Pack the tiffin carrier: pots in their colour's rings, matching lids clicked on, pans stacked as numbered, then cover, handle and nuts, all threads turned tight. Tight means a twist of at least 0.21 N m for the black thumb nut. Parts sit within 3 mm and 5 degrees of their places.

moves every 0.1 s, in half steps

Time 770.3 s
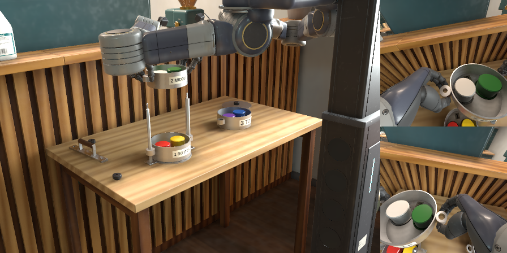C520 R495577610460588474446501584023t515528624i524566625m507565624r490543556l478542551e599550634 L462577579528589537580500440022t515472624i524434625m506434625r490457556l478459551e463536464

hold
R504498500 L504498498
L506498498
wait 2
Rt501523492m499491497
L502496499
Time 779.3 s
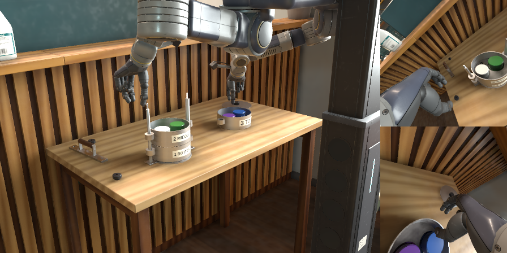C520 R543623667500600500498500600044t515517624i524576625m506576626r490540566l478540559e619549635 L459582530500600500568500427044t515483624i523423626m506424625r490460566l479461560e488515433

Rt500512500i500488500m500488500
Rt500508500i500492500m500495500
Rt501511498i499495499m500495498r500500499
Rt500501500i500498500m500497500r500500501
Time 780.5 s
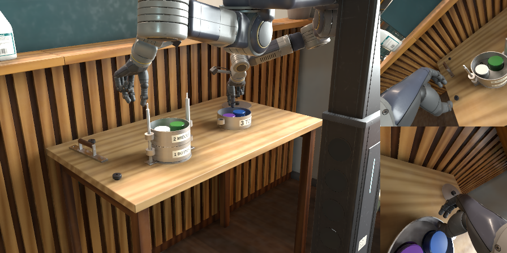C520 R543628667500600500498500600015t515533624i524562625m506562625r490540566l479540559e618552634 L459582530500600500568500427044t515483624i523423626m506424625r490460566l479461560e488515433

R504528498e493510499
R501518497
hold
R502500499
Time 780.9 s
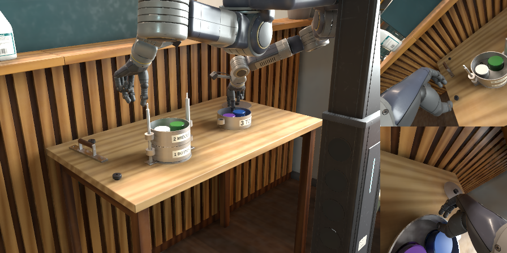C520 R543633667500600500498500600018t515530624i524563625m506563625r490541566l479540559e617554634 L459582530500600500568500427044t515483624i523423626m506424625r490460566l479461560e488515433

hold
Rt500502500m500499500
Rt500506500i500495500m500495500
hold
Rt500505500i500495500m500495500
Rt500505500i500495500m500495500
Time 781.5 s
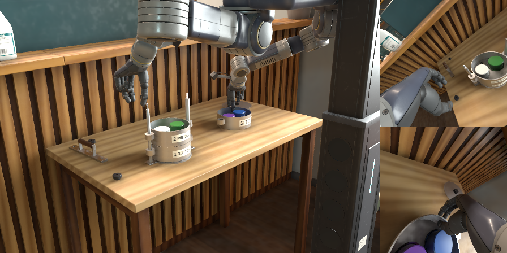C520 R543633667500600500498500600007t515536625i524558625m506558626r490541566l479540559e618554634 L459582530500600500568500427044t515483624i523423626m506424625r490460566l479461560e488515433

Rt500505500i500495500m500495500
Rt500505500i500495500m500494500
Rt500502499i500498499m500499499
Rt502517493i498493497m500493496r500500498l500500499
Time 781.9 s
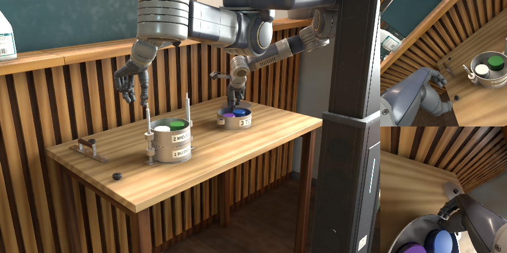C520 R543633667500600500498500600000t515538625i524554626m506554626r490541566l479540559e618554634 L459582530500600500568500427044t515483624i523423626m506424625r490460566l479461560e488515433

Rt504532484i496486493m499486491r500500497l500500497
Rt506539477i495482491m498482489
Rr500500497
Ri495482491m498481489r500500497l501501498
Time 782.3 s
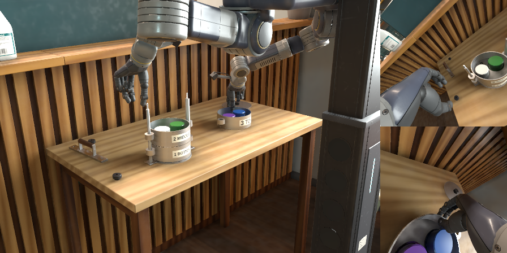C520 R543633667500600500498500600000t516541624i526552625m507553625r490540562l479540556e617554634 L459582530500600500568500427044t515483624i523423626m506424625r490460566l479461560e488515433

R495496498500492500500t505537478l501501498
R488496496500478500500i493483491r500500497l501501498
R479498496501462502500l500500498
R471498492501448502500i494482491m498482489r500500497l500500498e510480504
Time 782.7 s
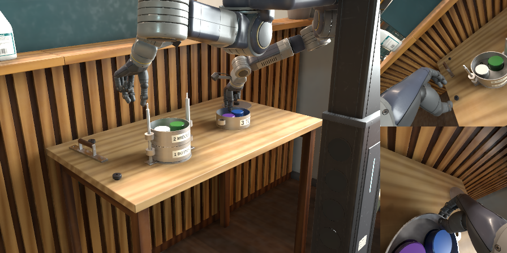C520 R539633667500600501477499597000t515541624i523553625m507552625r490540559l479541553e619553634 L459582530500600500568500427044t515483624i523423626m506424625r490460566l479461560e488515433

R467498488498438501500e507474506
R466498481500434500500i496480490r500501498l500501498e507474506
R468498479500434500500e497470508
R470498473500434500500e491460510
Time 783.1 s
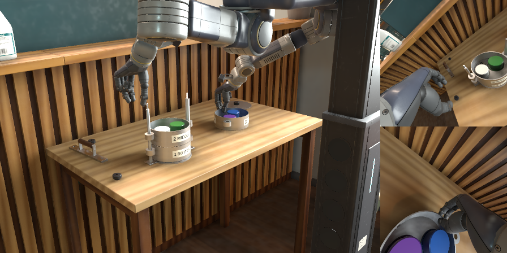C520 R532633663500600500434500575000t517541624i525554625m505551624r491541557l478542551e620547635 L459582530500600500568500427044t515483624i523423626m506424625r490460566l479461560e488515433

R475498471500438500500m499485490r499501499
R481500469498442501500
R486500471498446501500
R489498474500454500500e474468504
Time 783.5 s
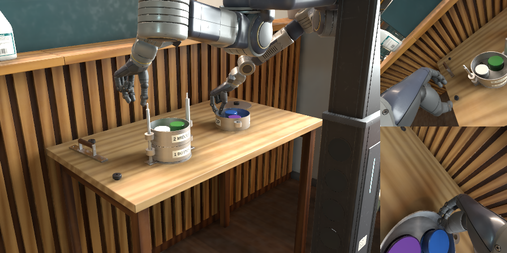C520 R528633657500600500409500541000t517541624i525554625m507551624r490542556l478542551e614536637 L459582530500600500568500427044t515483624i523423626m506424625r490460566l479461560e488515433

R493498477502460499500e510520498
R494498474500462500500e531560492
R498498468500454500500t502537478i494480490m498486491r500501499e543584483
R499498466500442500500e531590476
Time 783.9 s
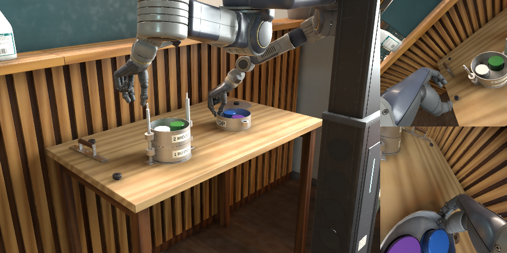C520 R526633651500600500400500510000t517541624i524554625m506551624r490542556l478542551e619545636 L459582530500600500568500427044t515483624i523423626m506424625r490460566l479461560e488515433

R501498461500436500500e511570480
R505498459500434500500e495544487
R512498461500432500500e485532491
R516498461500432500500e479520496
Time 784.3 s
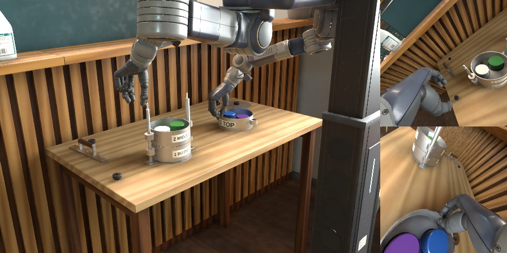C520 R528633642500600500408500461000t517541624i523554625m506551624r490543556l478542551e620557632 L459582530500600500568500427044t515483624i523423626m506424625r490460566l479461560e488515433

R520500464502432499500e474508500
R525500466502432499500e470504501
R529498471500432500500e468500502
R533498474500432500500e467498503
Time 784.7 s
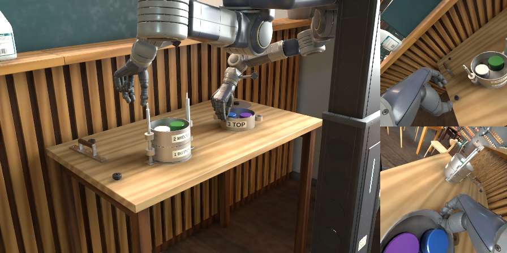C520 R532633636500600500434500425000t517541624i523554625m506550624r490543556l478542551e615558632 L459582530500600500568500427044t515483624i523423626m506424625r490460566l479461560e488515433

R535498479500434500500e467492505
R536498483500436500500t501537478i496478489m498486492e467488505
R534498488502444499500
R527498493502456499500
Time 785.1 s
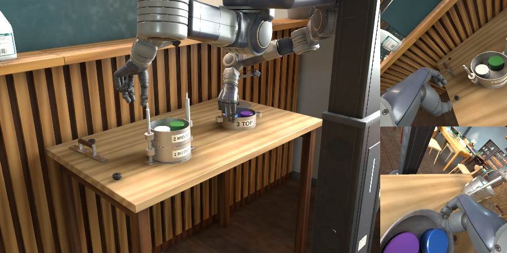C520 R540633632500600500479500402000t516541624i522554625m507551624r490543556l478542551e609557633 L459582530500600500568500427044t515483624i523423626m506424625r490460566l479461560e488515433

R518498497499472498500
R508498499499488498500
hold
R502498499
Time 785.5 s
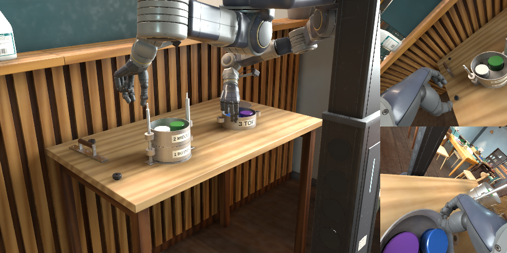C520 R541633632500600500488500401000t517541624i522554625m507551624r490543556l478542551e607556633 L459582530500600500568500427044t515483624i523423626m506424625r490460566l479461560e488515433

hold
Rt499520491i499489495m498493496
Rt501500500i500500501m500499500
Rt500499500i500501500m500501500
Rt500498500i499502500m501503500
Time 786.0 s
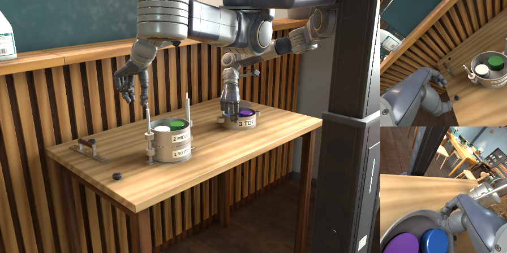C520 R541633632500600500488500401000t517539624i522556626m507552625r490543556l478542551e607556633 L459582530500600500568500427044t515483624i523423626m506424625r490460566l479461560e488515433

Rt499497499i499503499m501504499
Rt499493500i500508500m501510500r500499502l500499501
Rt499491500i501508500m500510501r500497503l501497503
Ri501505500r500498506l500498505
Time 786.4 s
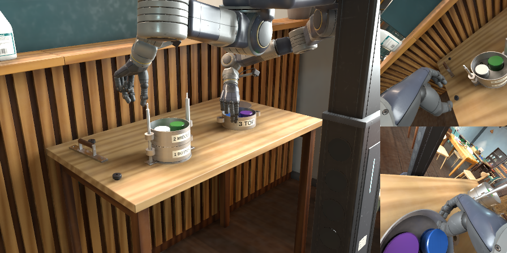C520 R541633632500600500488500401011t516534624i522561626m508559624r490542557l478541552e607556633 L459582530500600500568500427044t515483624i523423626m506424625r490460566l479461560e488515433

Rt499497500m499503500r500499504
Ri501500500r500500503l500500502
R502490499m499501500r500500502l501500502 L503490503
R502470499r500500502 L504476509e492498507
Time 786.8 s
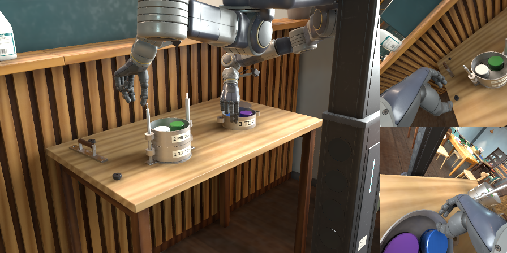C520 R541633632501600500488500401019t516530624i523564626m507564625r490540562l478539556e607556633 L459582530500600500568500427044t515483624i523423626m506424625r490460566l479461560e488514433

R508456499r500500502 L510476535501502497500e467518524
R517454495500504500500r500500502l500500502 L519490572504502494500e433526553
R523464497497520499500r500500502 L525510598507504491500
R527482498494542496500r500500502l500500502e556494499 L527528610509504490500
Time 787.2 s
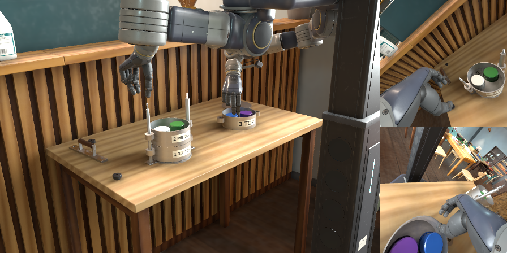C520 R544624631500600500485500401020t515530624i524564626m506564625r490540565l479539558e614552634 L461579541503600502567499426044t515483624i523423626m506424625r490460566l479461560e476519444

R533492497493556492500e568500492 L531538613507504491500
R539496495490560491500e578506484 L536540610507506491500
R543500495491562493500e583508477 L539542607510506492500
R544500497491564493500e584506472 L545544605510504492500
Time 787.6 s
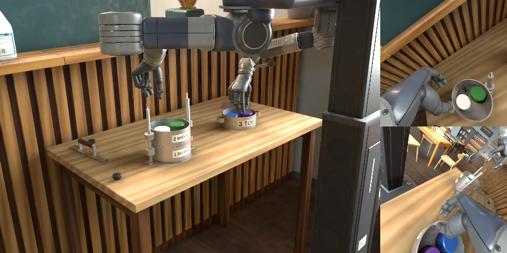C520 R551623631505600493445497416020t515530624i524564626m506564625r490540566l478539560e631553631 L468587566512599507564498423044t515483624i523423626m506424625r490460566l479461560e462528467

R541500500491564493500e578504468 L549544603509504490500
R536502505491562493500e571500467 L551544600509504490500
R534502510493562492500 L557544598510504492500
R532500515492562490500 L562546594510504492500e507554597
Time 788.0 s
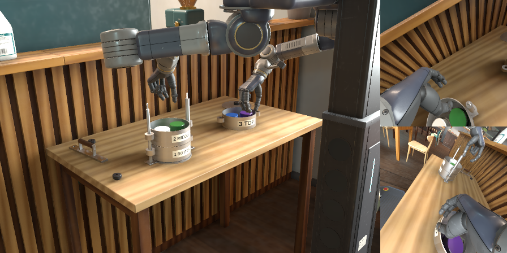C520 R560623632504598483410497457020t515530624i524564626m506564625r490540566l478539560e648553624 L481599592520597513561498421044t515483624i523423626m506424625r490460566l479461560e459539490

R530500520491562493500 L567544589509504490500e514548594
R526502522491562495500 L572544587509504490500e524552590
R522500523491564499500 L575544584509504490500e531550587
R520500522491564504500 L578542581510504492500e538548582
